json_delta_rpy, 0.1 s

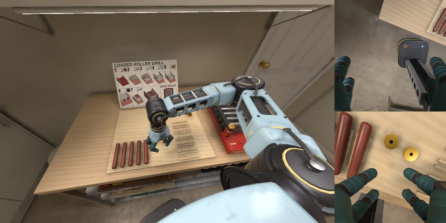R 363 -129 79, -1 0 -100, 7 -100 0, 37, tips 19 -27 131, 19 27 131, -19 27 131, -19 -26 131. L 350 341 387, 0 0 -100, 0 -100 0, 112, tips 19 66 131, 19 -66 131, -19 -66 131, -19 66 131. Base. Head -28 46. Camera 124 -37 559, 61 -33 -72, -48 -88 0

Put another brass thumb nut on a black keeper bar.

{"right": {"position": {"x": 4.6, "y": -9.9, "z": 1.2}, "rotation": {"roll": 0.1, "pitch": 0.0, "yaw": 2.3}, "grip": 0.33}}
